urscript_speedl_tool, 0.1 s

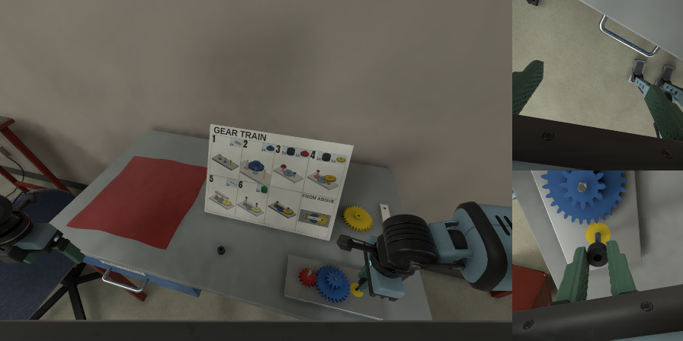R 262 553 172, 1 100 0, 21 0 98, 21. L -493 519 217, 0 100 -1, 100 0 0, 110. Base. Head 0 45. Camera 1428, 0 71 71, 100 0 0

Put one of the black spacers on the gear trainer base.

speedl(in_tool([0.000, 0.000, 0.022, 0.00, 0.00, 0.00]), a=5) # right
rq_move(255) # right
speedl(in_tool([0.000, 0.000, 0.000, 0.00, 0.00, 0.00]), a=5) # left
rq_move(0) # left
set_base([0.000, 0.000, 0.00])
set_head([0.00, 0.00])
